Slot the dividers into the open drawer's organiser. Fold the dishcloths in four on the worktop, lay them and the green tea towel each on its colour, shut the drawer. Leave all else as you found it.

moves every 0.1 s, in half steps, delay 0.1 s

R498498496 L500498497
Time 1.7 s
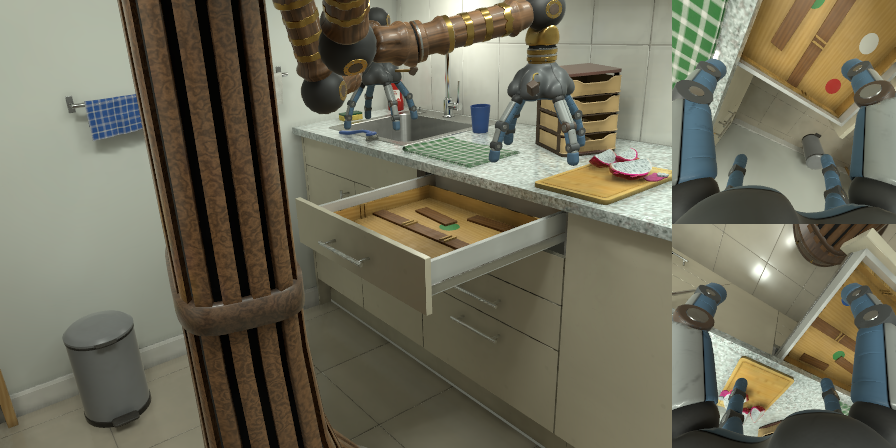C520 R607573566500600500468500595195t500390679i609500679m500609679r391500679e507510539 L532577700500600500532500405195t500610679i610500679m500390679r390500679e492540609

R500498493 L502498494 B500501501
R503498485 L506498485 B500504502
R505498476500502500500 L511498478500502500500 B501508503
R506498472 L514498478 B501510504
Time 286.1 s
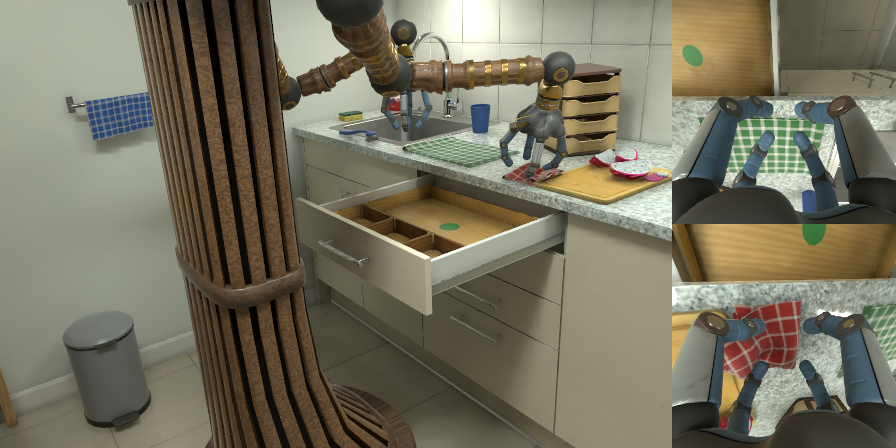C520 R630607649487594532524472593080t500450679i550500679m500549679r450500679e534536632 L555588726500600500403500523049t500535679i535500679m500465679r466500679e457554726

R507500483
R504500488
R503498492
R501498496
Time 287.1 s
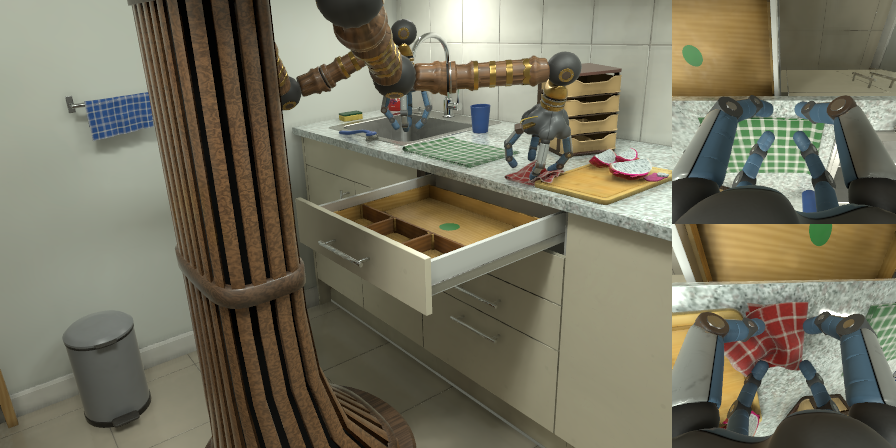C520 R632607646487594532524472593080t500450679i550500679m500549679r450500679e536537631 L555587726500600500403500523049t500535679i535500679m500465679r466500679e457554726

R490500510
R489500512503500500500
R489498512e496492505
R491498513
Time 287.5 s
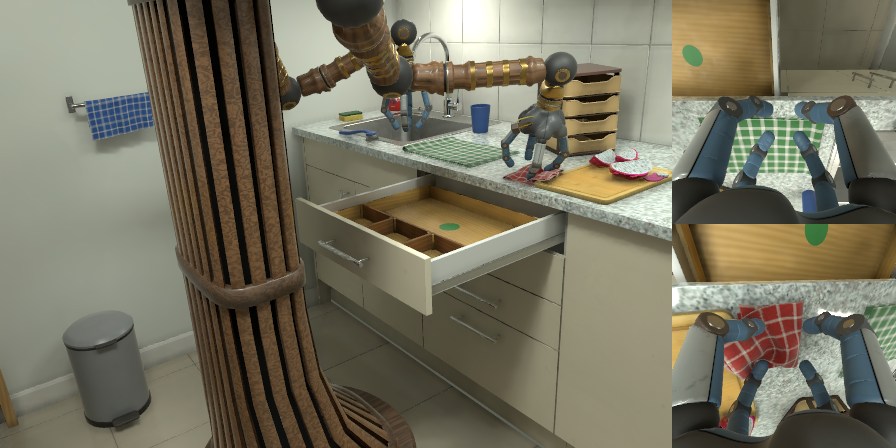C520 R630607649487594532524471593080t500450679i550500679m500549679r450500679e534537631 L555588726500600500403500523049t500535679i535500679m500465679r466500679e457554726

R489498515
R489500512
R490498510
R492498507
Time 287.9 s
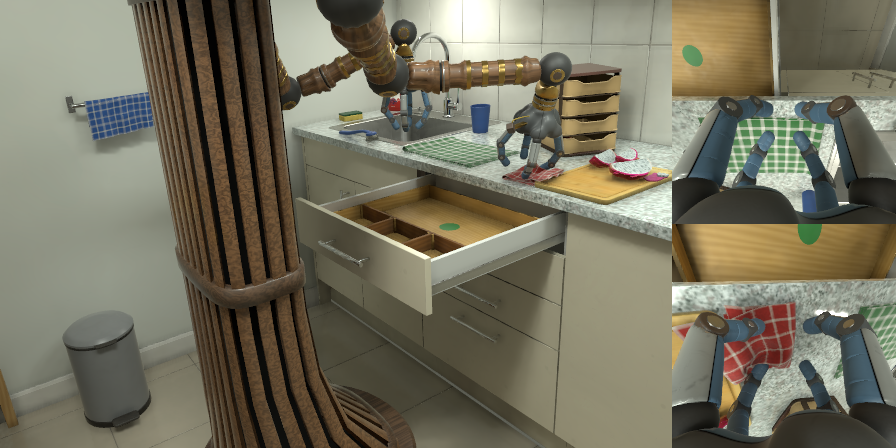C520 R628607652487594533523471593080t500450679i550500679m500549679r450500679e532536632 L555588726500600500403500523049t500535679i535500679m500465679r466500679e457554726

R494498505
hold
hold
hold
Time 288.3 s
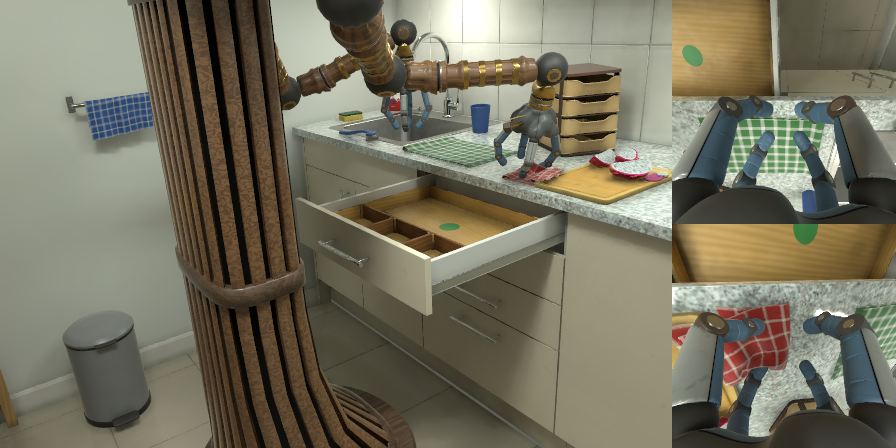C520 R627607654488594533523471593080t500450679i550500679m500549679r450500679e531536633 L555587726500600500403500523049t500535679i535500679m500465679r466500679e457554726

R501492498
R501482498
R502470497
R504462495e510480507
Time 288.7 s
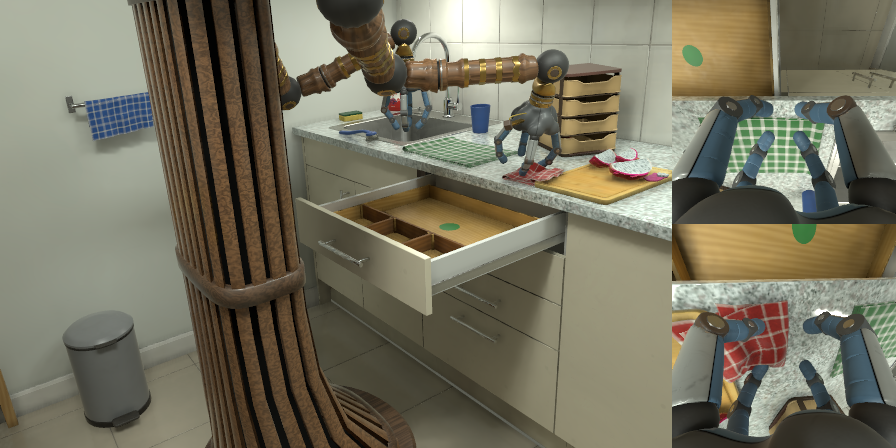C520 R627604654488594533523470593080t500450679i550500679m500549679r450500679e531535633 L555588726500600500403500523049t500535679i535500679m500465679r466500679e457554726

R503460492501500496500e498480509
R501462488501502488500
R500464483502502484500
R498466476503500482500
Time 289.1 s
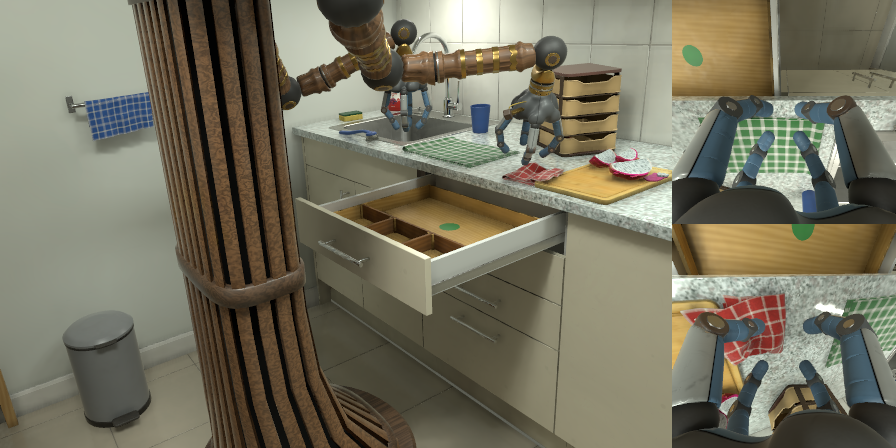C520 R628596653493594533523469592080t500450679i550500679m500549679r450500679e529532635 L555588726500600500403500523049t500535679i535500679m500465679r466500679e457554726

R497468470503500482500
R496470465503502482500
R495472459503502482500
R494476454502502484500e472512497
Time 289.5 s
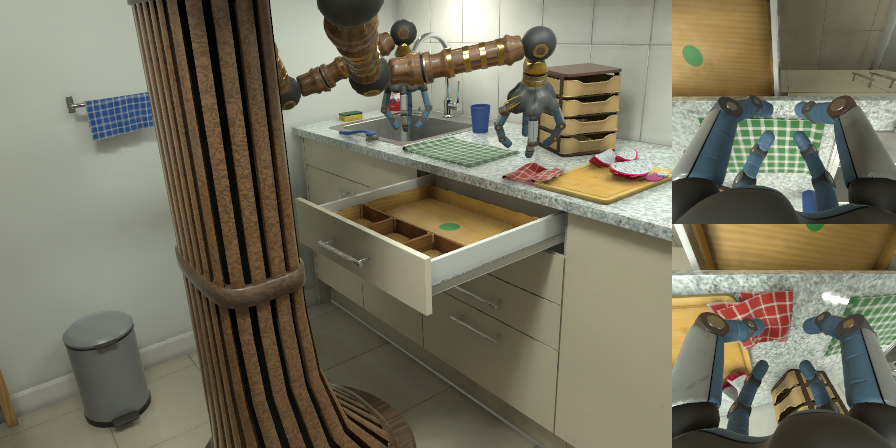C520 R628589646507593536519464591080t500450679i550500679m500549679r450500679e521535635 L555588726500600500403500523049t500535679i535500679m500465679r466500679e457554726

R493478448502502484500
R492482450503502485500
R494490461503500490500
R496494475500500493500
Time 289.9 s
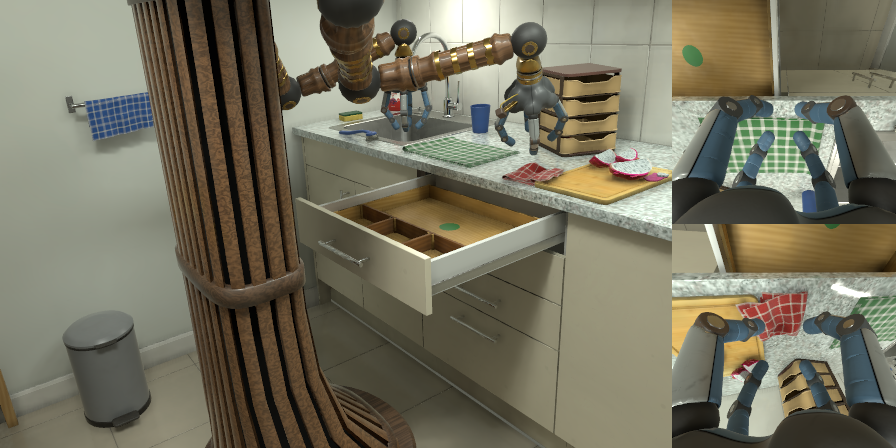C520 R626585636518591537515460590080t500450679i550500679m500549679r450500679e514539633 L555587726500600500403500523049t500535679i535500679m500465679r466500679e457554726

R498498486
hold
hold
R500498497
Rt500502500i497500500m500497500r503500500
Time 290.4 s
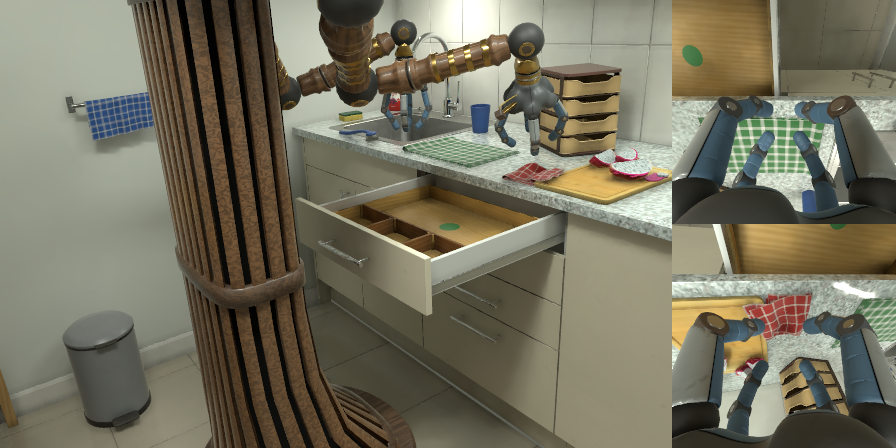C520 R626585634520591537514460590080t500450679i550500679m500549679r450500679e513541633 L555588726500600500403500523049t500535679i535500679m500465679r466500679e457554726

R500500497500500503500t500508500i491500500m500492500r509500500
R500502500t500502500i496500499m500496499r504500499
R502504504501500506500t500512496i482500494m500482494r518500494
R502506507500500507500t500503500i496500500m500496500r504500500
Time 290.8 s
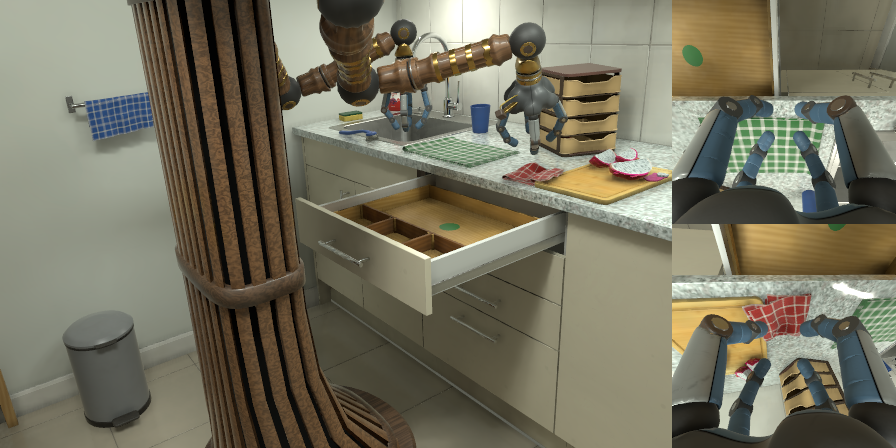C520 R626586635518591537515460590064t500457678i541500677m500541677r459500677e514540633 L555587726500600500403500523049t500535679i535500679m500465679r466500679e457554726

R506510509499498512500t500502501i499500502m500499502r501500502
R503512512499498514500t500500502i503500503m500503503r497500503
R505514514500498517500t500509497i486500495m500486495r514500495e540478507
R505516516501498518500t500501500i499500500m500499500r501500500
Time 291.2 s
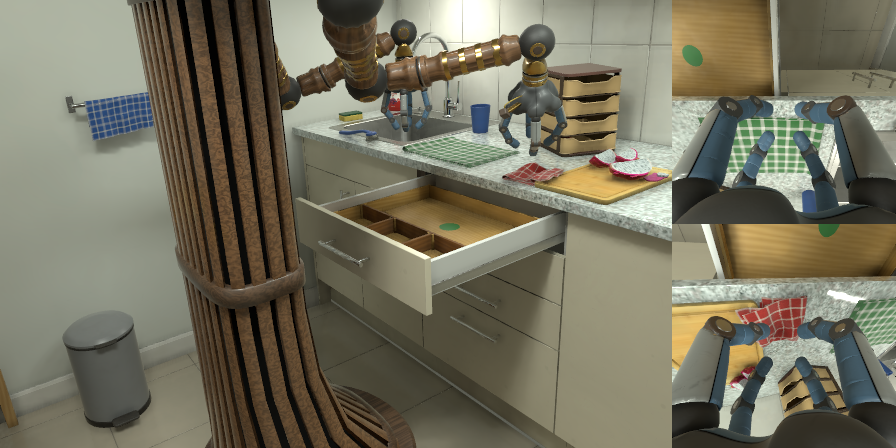C520 R627589638508593537518462591054t500462678i536500678m500536678r464500678e521537634 L555587726500600500403500523049t500535679i535500679m500465679r466500679e457554726

R505518514500498520500t500499501i503500501m500503501r497500501
R503520512499498519500
R503520512499498519500e544468508
R503520510500500520500e548452513
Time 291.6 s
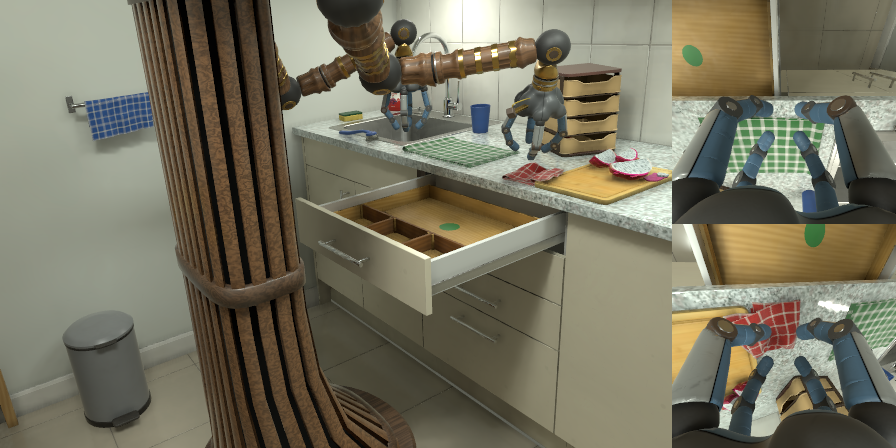C520 R628593641495593536522466591057t500461679i538500679m500538678r462500679e528535634 L555588726500600500403500523049t500535679i535500679m500465679r466500679e457554726

R503518510500500520500e548462505
R501520508500498517500e547470500
R500522507499498514500e540474500
R498522506499498512500e533478499
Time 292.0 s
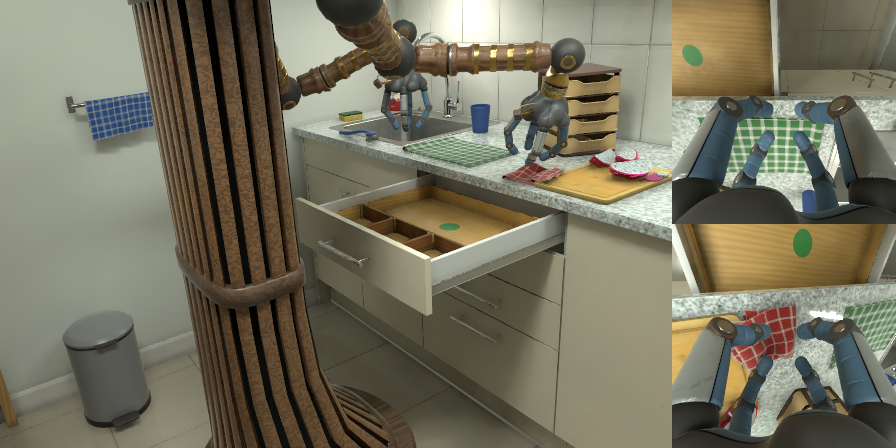C520 R628598644480591536526469592057t500461679i538500679m500538679r462500679e539525635 L555588726500600500403500523049t500535679i535500679m500465679r466500679e457554726

R498524503
R499526502
R498528503
R498524503
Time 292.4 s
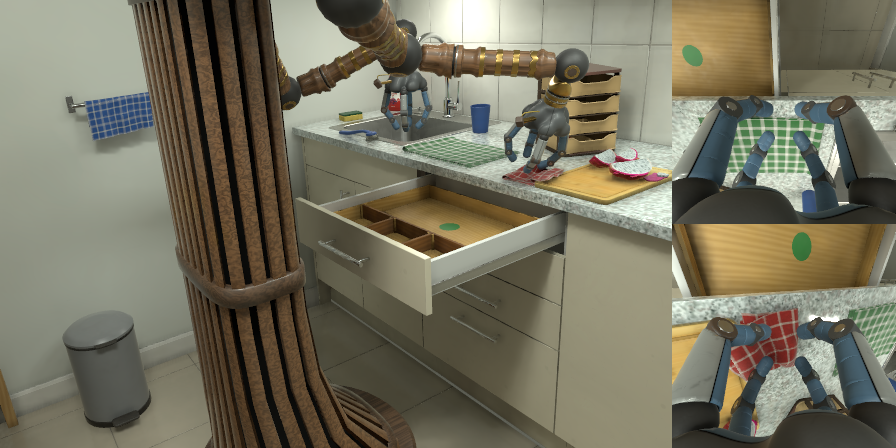C520 R628604646477591535526471592057t500461679i538500679m500538679r462500679e541525635 L555587726500600500403500523049t500535679i535500679m500465679r466500679e457554726

R494518505
R491512508
R487506515
R484502518
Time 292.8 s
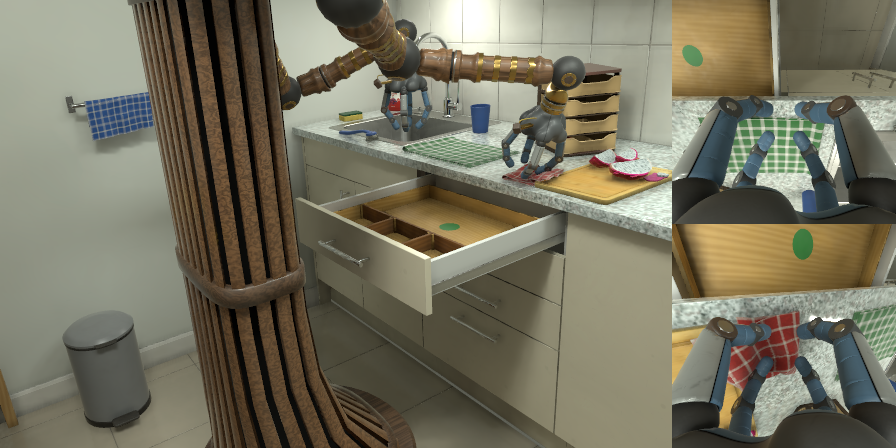C520 R626608649478591535526471592057t500461679i538500679m500538679r462500679e539527635 L555588726500600500403500523049t500535679i535500679m500465679r466500679e457554726

R483498517e491492506
R483498517
R485498517
R488500513
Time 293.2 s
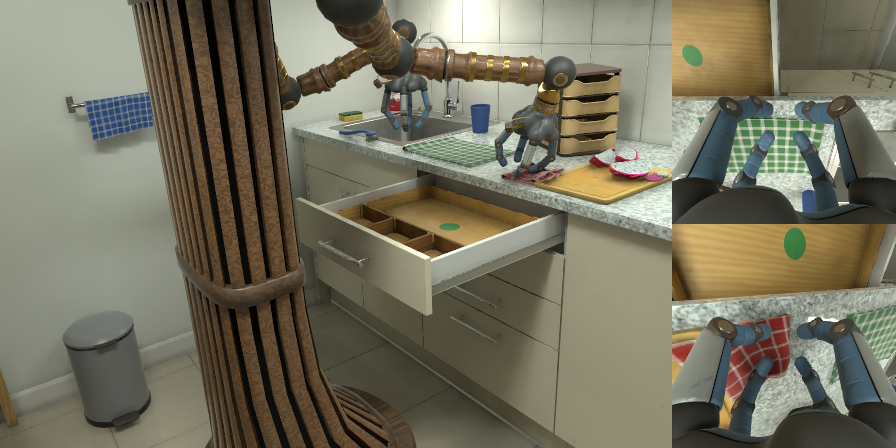C520 R623608653478591535526471592057t500461679i538500679m500538679r462500679e536526636 L555587726500600500403500523049t500535679i535500679m500465679r466500679e457554726

R488498509
R490498507
R494498505
R496498502
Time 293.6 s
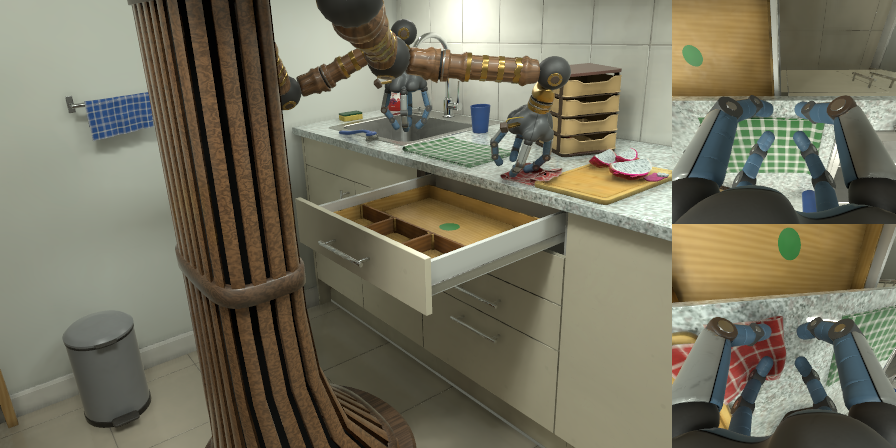C520 R621608655478591535526471592057t500461679i538500679m500538679r462500679e534526636 L555588726500600500403500523049t500535679i535500679m500465679r466500679e457554726

hold
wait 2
R498496496
R498490496504500498500
R500480493506500495500
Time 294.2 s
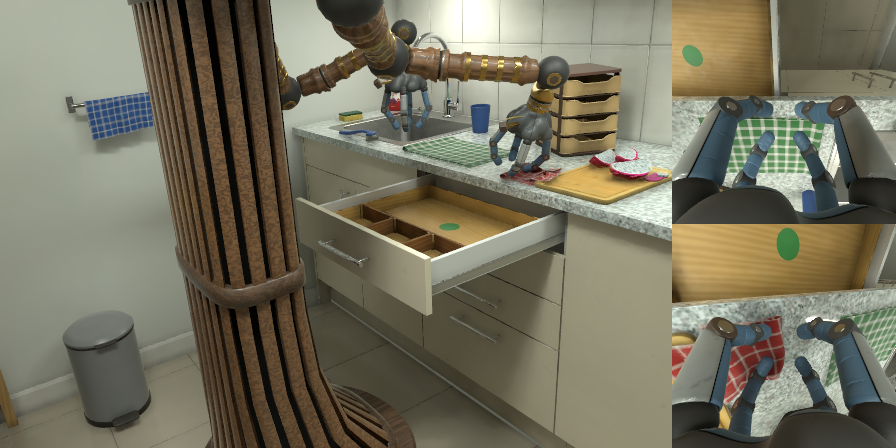C520 R620607656478591536526470592057t500461679i538500679m500538679r462500679e533526637 L555588726500600500403500523049t500535679i535500679m500465679r466500679e457554726

R503474490505502494500
R504472488506500492500
R506474485506500492500e498492503
R510478480e509490502
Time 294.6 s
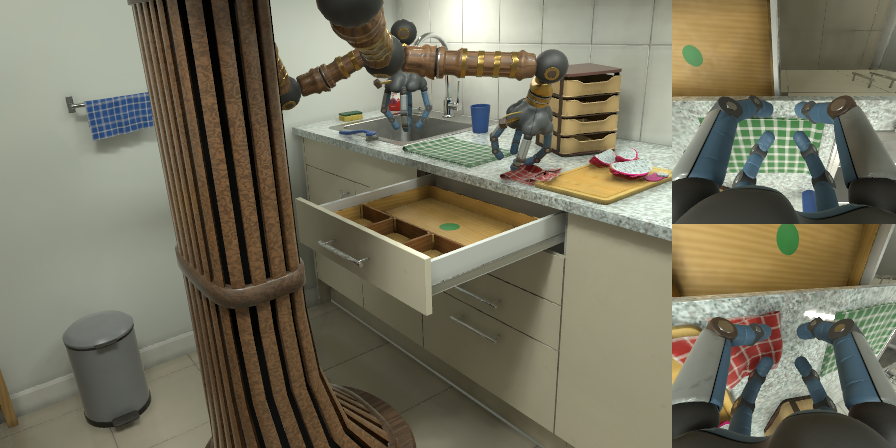C520 R621602654483590540525465590057t500461679i538500679m500538679r462500679e531525638 L555587726500600500403500523049t500535679i535500679m500465679r466500679e457554726

R515482476501500498500e521494498
R520486470e526500495
R522488464e530502492
R522488459e533500492
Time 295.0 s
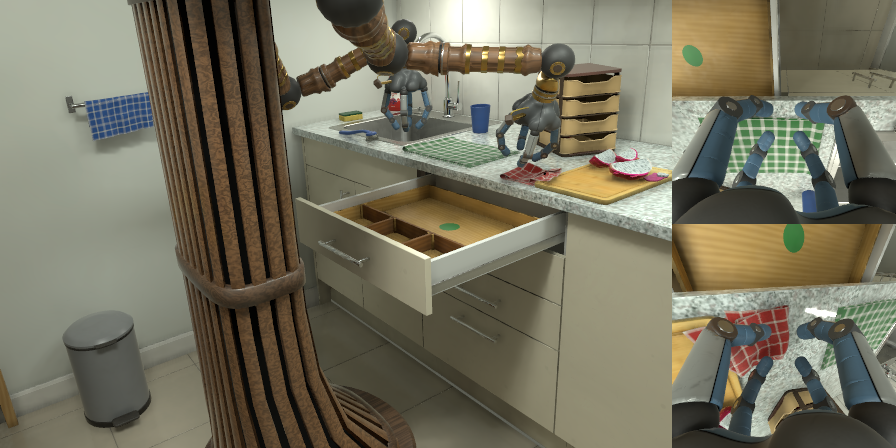C520 R625598649484590541524464590057t500461679i538500679m500538679r462500679e533523638 L555588726500600500403500523049t500535679i535500679m500465679r466500679e457554726

R522490459e536498492
R523490462
R522492464
R519496467
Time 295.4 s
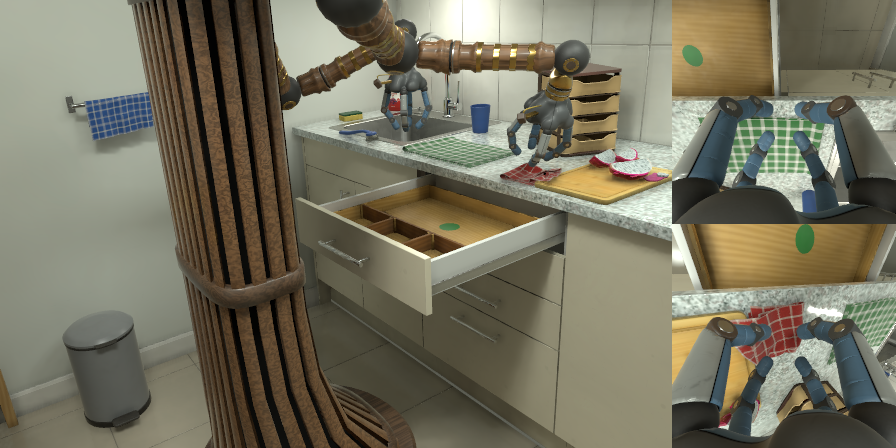C520 R630596641484590541524464590057t500461679i538500679m500538679r462500679e539523636 L555587726500600500403500523049t500535679i535500679m500465679r466500679e457554726

R517500470e531486495
R515508473e533472499
R512518477e528486496
R510524483
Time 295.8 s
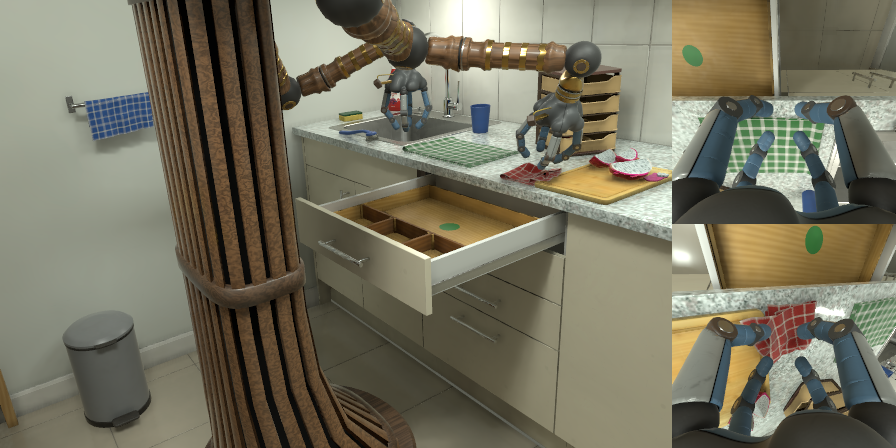C520 R634598635484590541524463590057t500461679i538500679m500538679r462500679e545521635 L555588726500600500403500523049t500535679i535500679m500465679r466500679e457554726

R506526485
R504518488
R503512492
R501504496
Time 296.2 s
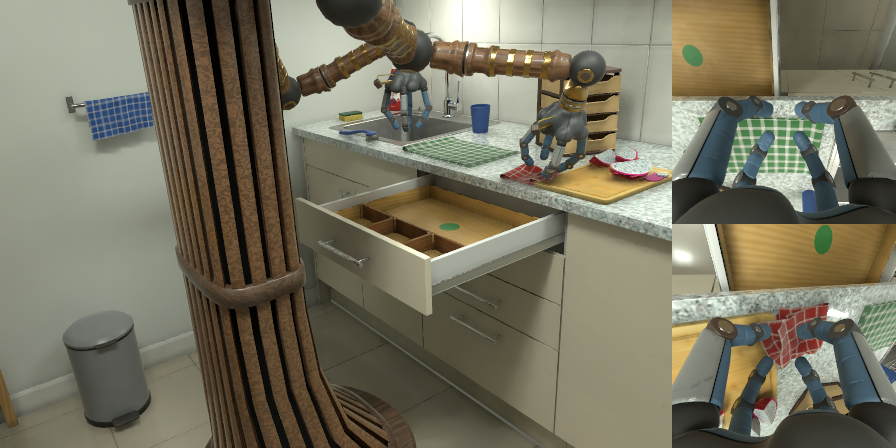C520 R635603632484590541524464590057t500461679i538500679m500538679r462500679e548523633 L555587726500600500403500523049t500535679i535500679m500465679r466500679e457554726

hold
hold
R500500497
hold
R498502499
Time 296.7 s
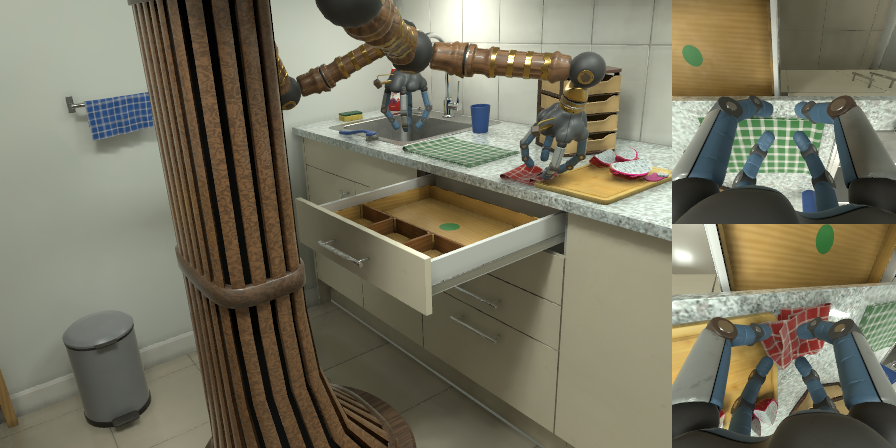C520 R635603632484590541524464590057t500461679i538500679m500538679r462500679e548523633 L555587726500600500403500523049t500535679i535500679m500465679r466500679e457554726

R498502499
R498502499
R498502499
R498502499
